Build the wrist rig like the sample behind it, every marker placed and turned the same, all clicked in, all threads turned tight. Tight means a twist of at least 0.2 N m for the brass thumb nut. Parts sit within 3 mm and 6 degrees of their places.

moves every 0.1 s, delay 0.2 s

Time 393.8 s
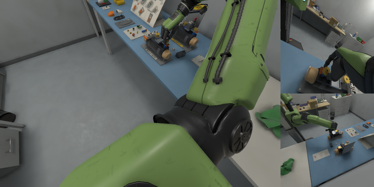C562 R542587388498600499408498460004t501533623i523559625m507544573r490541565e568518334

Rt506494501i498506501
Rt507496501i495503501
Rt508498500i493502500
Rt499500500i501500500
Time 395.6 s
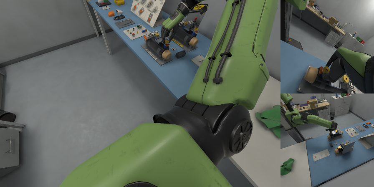C562 R542587389498600500408498461010t515529624i515564625m506544571r490541563e568518334

hold
Rm500500497r500501497
hold
Rt501515496i502485496m500500501r500500501
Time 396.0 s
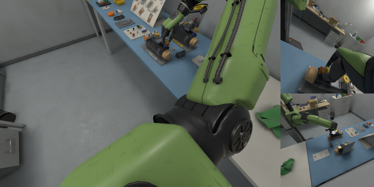C562 R542587389498600500408498461010t515529624i515564625m506544567r490541559e568518334

Rt501503499i501497499m500500503r500499503
Rt500495500i500505500m500500504r500499503
Rt497496500i503504500m500500503r500499503
Rt491499500i508501500m500500503
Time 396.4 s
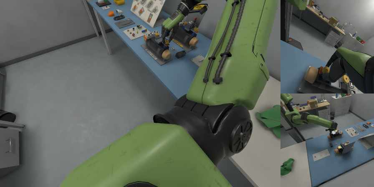C562 R542587389498600500408498461011t515528624i515565625m506544568r490541560e568518334

Rt487504500i513496500r500500502
Rt487507500i513493500m500500502r500500502
Rt493508500i506493500
Rt502510499i498490498m500501502
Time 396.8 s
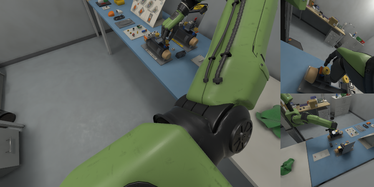C562 R542587389498600500408498461010t502529624i529564625m506544572r490540563e568518334

Rt510514499i493486496r500500501
Rt512514498i493486495
Rt513509499i494490496
hold
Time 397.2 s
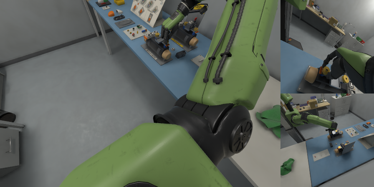C562 R542587389498600500408498461001t502534624i528557625m506545573r490540564e568518334

Rt513510498i494490496r500500501
Rt514511497i494490495m500500501
Rt515511497i494490495
Rt516512496i494490495
Rt517512496
Rt518513496i496488495
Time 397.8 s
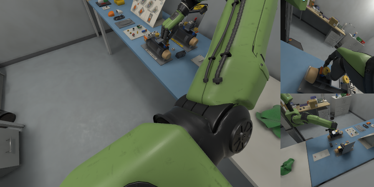C562 R542587388498600499408498461003t501533623i523559625m506545574r490540565e568518334

hold
Rt513496501i497505500
Rt512494501i498507500
Rt510495501i500506500
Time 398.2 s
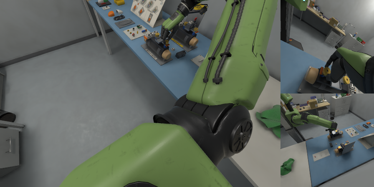C562 R542587388498600499408498460007t502530623i517561625m506545574r490540565e568518335

Rt498499500i506502500
Rt490503500i511498500
Rt486507500i512494500
Rt490508500i509492500
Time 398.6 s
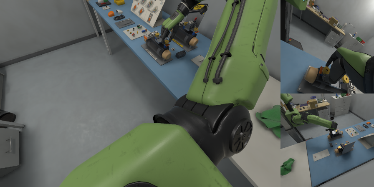C562 R542587389498600500408498461016t510525624i520568625m506545574r490540565e568518334

Rt499509500i502491499
Rt508512499i495488497
Rt512514498i492486495
Rt513510500i494490497
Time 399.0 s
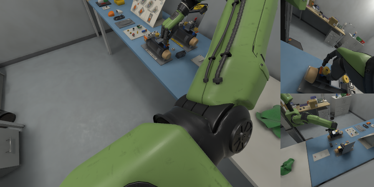C562 R542587389498600500408498461002t500534624i530558624m506545574r490540565e568518334

Rt513509499
Ri495490496
Rt513510498i494490496
Rt513511497i494490495
Rt514511497
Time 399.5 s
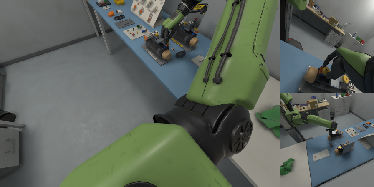C562 R542587389498600500408498461003t502533624i527558625m506545574r490540565e568518334

Ri495490495
Rt515512497
hold
Rt512512497i498489496
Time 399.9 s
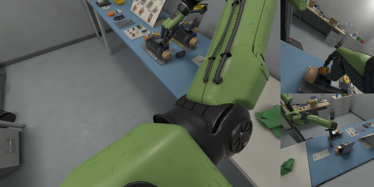C562 R542587389498600500408498461004t502533623i523559625m506545574r490540565e568518334

Rt509504500i499497499
Rt506495501i500505500
Rt506493501i501507500
Rt506494501i499505500
Rt505497500i496503500
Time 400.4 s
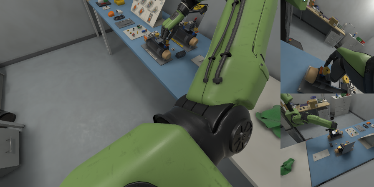C562 R542587389498600500408498461012t506528624i522565625m506545574r490540565e568518334

Rt506498500i494502500
Rt505499500i495501500
Rt499500500i501500500
Rt501500501i500500501m500499500
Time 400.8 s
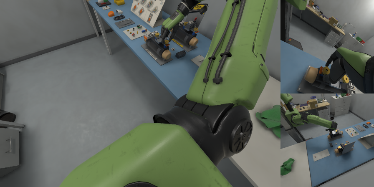C562 R542587389498600500408498461017t512524624i517568625m506545574r490540565e568518334

Rt502500501i498501501r500500501
Rt503504500i497500500
Rt502507500i499496500
Ri500495500
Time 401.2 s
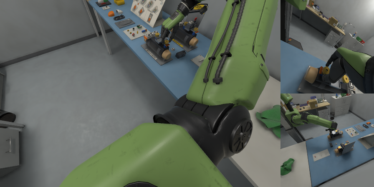C562 R542587389498600500408498461017t514524625i516569626m506544574r490540566e568518334

Rt500501500i500495500
hold
Rt501507498i501495498m500500499r500500499
Rt501514496i501490497m500500497r500500497
Rt501518495i502487496
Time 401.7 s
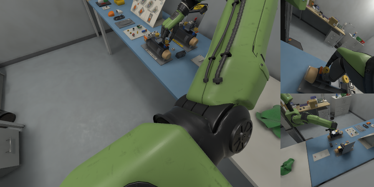C562 R542587389498600500408498461012t515527625i515565626m506544574r490540566e568518334

Ri502487496m500500497r500500497
Rt501516496m500500497r500500497
Rm500500497
Rm500500497r500500497
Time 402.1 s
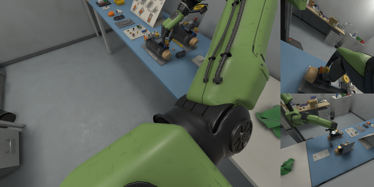C562 R542587389498600500408498461009t515530624i515564625m507544570r490540562e568518334

hold
R499498499t501512497i502490497m500500498
R499492499t500504499i500497499m500500501r500500501
R500485500500500501500t500499500i500501500
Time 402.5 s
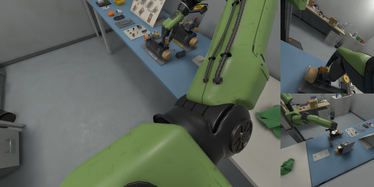C562 R542587389498600500408498461009t515530625i515564625m507544567r490540559e568518334

R502475504503501502500t500498500i500502500
R504470509507502503500t500497500i500504500
R507472515511503505500t500488500i500512500m500500502r500500503
R510476519514504506500t500488499r500500504
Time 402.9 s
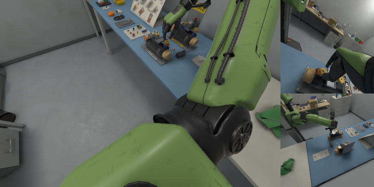C562 R543578391495600504408497462013t515527625i515567625m507544568r490540560e569516333

R512478521515505507500i500508500m500500504r500500504
R512478521515505506500t500496500m500500504
R513478521515506506500r500500502
R513477521516506506500
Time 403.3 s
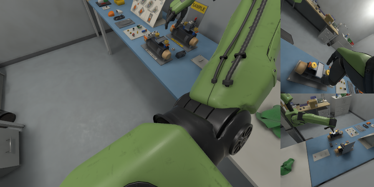C562 R546570399488597522406496467029t515516624i515577625m507544572r490540565e573514330

R515477520516506506500
R517476519516506506500
R518476518515507506500
R519476518515507506500
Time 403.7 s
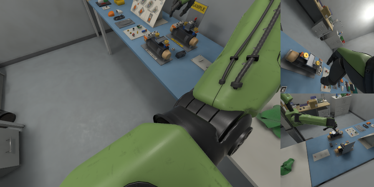C562 R552560408483588544404494474031t515515625i515578625m507544574r490540566e579514326

R520476517515507505500
R521476516515507505500
R519479513513507505500
R515483510510506504500
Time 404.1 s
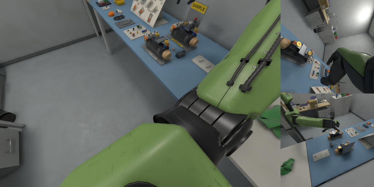C562 R560549416481575564402491482031t515515625i515578625m507544574r490540566e585516322

R511488507507504502500
R509490505506503501500
R505494503
R502498501
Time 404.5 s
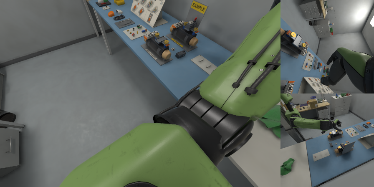C562 R567542420483564575401488488031t515515625i515578625m507544574r490540566e589517320

hold
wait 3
R500498500
R500493500e500494500
R499485500e501486500
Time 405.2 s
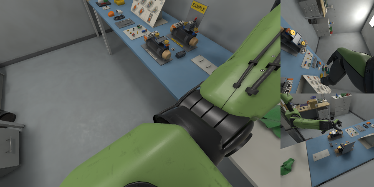C562 R567542421484563576401488489031t515515625i515578625m507544574r490540566e589518319

R499478499e500479500
R499473499e499477500
R500473500e499477500
R500475500e500477500
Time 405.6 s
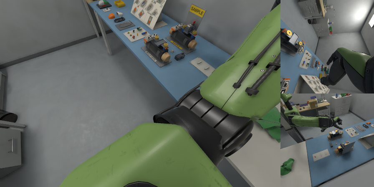C562 R567540421484563576401488489031t515515625i515578625m507544574r490540566e589517319

R500478500e501478500
R500478500e501478500
R499477501e500478500
R499476501e500477500
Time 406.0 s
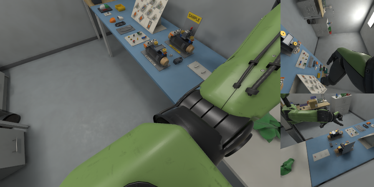C562 R567540421484563576401488489031t515515625i515578625m507544574r490540566e589518319

R499476500e500477500
R500479500e501479500
R500485500e502482500
R500492500
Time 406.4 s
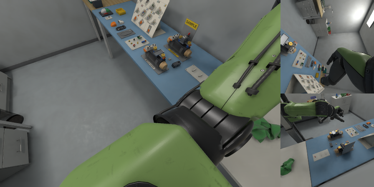C562 R567540421484563576401488489031t515515625i515578625m507544574r490540566e589517319

R500498500
hold
hold
hold
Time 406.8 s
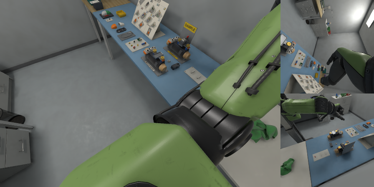C562 R567541421484563576401488489031t515515625i515578625m507544574r490540566e589517319

R500506500498501501500
R499514501495503502500
R499524502492504502500
R499531501490505503500
R498538499487506503500
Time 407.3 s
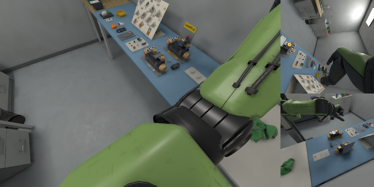C562 R567544421484566574401486491031t515515625i515578625m507544574r490540566e589518320

R499542498485508504500
R500544497484509504500
R500544495484509504500
R501543494484509503500
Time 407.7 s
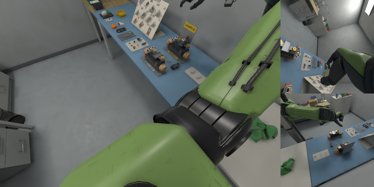C562 R567559420487577563402481502031t515515625i515578625m507544574r490540566e589522322

R502543492485509503500
R502543491485509503500
R503542489485510503500
R504541489485510502500
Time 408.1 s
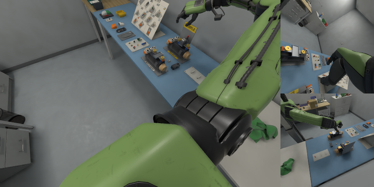C562 R568578417490589545404479520031t515515625i515578625m507544574r490540566e590527324

R504541487485510502500
R505540486486511502500
R506539484486511502500
R507538483486511502500
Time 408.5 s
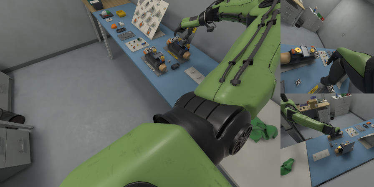C562 R569596412491596526409482538031t515515625i515578625m507544574r490540566e590532325

R507537482486511501500
R507535482487511501500
R506531483488510501500
R506525485491509501500
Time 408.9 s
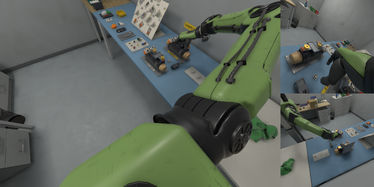C562 R572613404491599508417489555031t515515625i515578625m507544574r490540566e591537325

R505519488493507500500
R503514491495505500500
R502511492496504500500
R502508494497503500500
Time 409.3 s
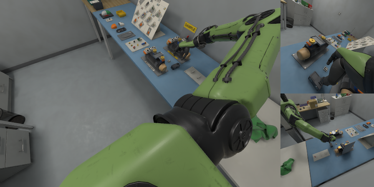C562 R575625397490599494426497567031t515515625i515578625m507544574r490540566e592541325

R502506496497502500500
R501503498
hold
R500500500500500500500
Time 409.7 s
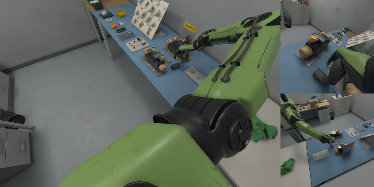C562 R575628394489599490428499570031t515515625i515578625m507544574r490540566e592542324

hold
hold
hold
R499499500
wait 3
R500502501500503499500
R500506502500506499500
R499512503501510499500
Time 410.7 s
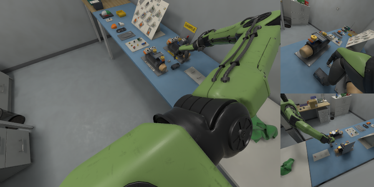C562 R575628395490599489429500571031t515515625i515578625m507544574r490540566e592542325

R499518503502512498500
R499521502503512496500
R499521500504511495500
R499517499504509496500
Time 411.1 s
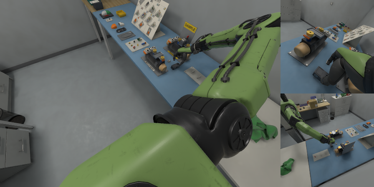C562 R575634396491599492440500580031t515515625i515578625m507544574r490540566e593543324

R499513499503507496500
R500509499502506497500
R499507499501504497500
R499505499501503498500
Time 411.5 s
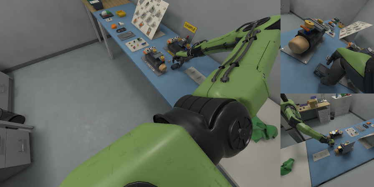C562 R575641396496600498451500587031t515515625i515578625m507544574r490540566e594544323

R499503500501502498500
hold
hold
hold
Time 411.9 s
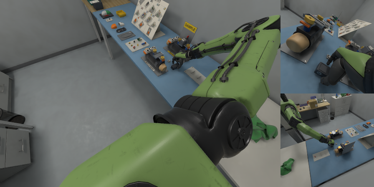C562 R575643396499600499453500588031t515515625i515578625m507544574r490540566e593544324

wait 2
R501500499
R501501499500501500500t500505500i500496500
Rt500513500i500488500
hold
Rt500512500i500489500
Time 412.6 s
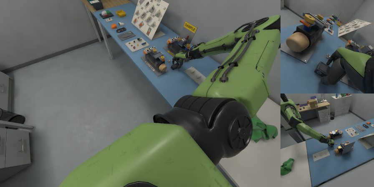C562 R575643396499600499454500589027t515518625i515576625m507544574r490540566e594544324

Rt501506498i501494498
Rt502520493i503480493m500500498r500500497
Rt504533486i506467486m500500497
Rt504536485i506466485m500500497r500500497
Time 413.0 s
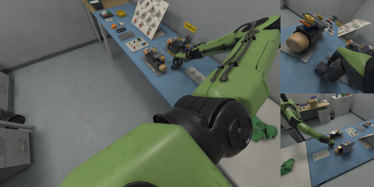C562 R575643395499600499454500589016t515525624i515569625m507544573r490540565e594544324

Rt504538484i507464484m500500497r500500497
Rm500500497
R500499500m500500497r500500497
R500497500500498501500m500500497r500501497
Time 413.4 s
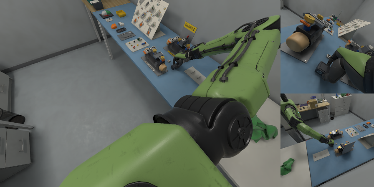C562 R575643395499600499454500589015t515526624i515568625m507544570r490540562e594544324

R500494500499497502500
R500490500498495503500m500500497r500501497
R500486501498493504500
R500484501498492504500
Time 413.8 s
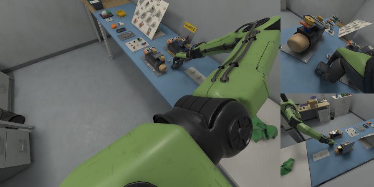C562 R575641395496600498450500587015t515526624i515568625m507544566r490541558e594544323

R501486500498493504500t503537484m500501498r500501499
R501488500498494503500
R500491499498495502500
R499494500
